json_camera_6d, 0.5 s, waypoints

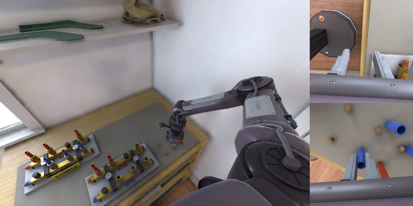R 118 248 781, 0 74 67, 26 -64 72, 14. L -307 424 395, 0 74 67, -54 -56 63, 46. Base. Camera 763, 0 -74 -67
{"right": {"position": [0.118, 0.248, 0.781], "rotation": [-0.964, -0.175, 0.198, 0.264, -0.645, 0.717], "gripper": 0.014}, "left": {"position": [-0.307, 0.424, 0.395], "rotation": [-0.842, 0.362, -0.400, -0.539, -0.563, 0.626], "gripper": 0.046}, "base": [0.000, 0.000, 0.000]}

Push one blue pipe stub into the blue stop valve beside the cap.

{"right": {"position": [0.006, 0.213, 0.641], "rotation": [-0.964, -0.179, 0.195, 0.264, -0.697, 0.666], "gripper": 0.000}, "left": {"position": [-0.307, 0.424, 0.395], "rotation": [-0.842, 0.363, -0.399, -0.540, -0.563, 0.626], "gripper": 0.046}, "base": [0.000, 0.000, 0.000]}
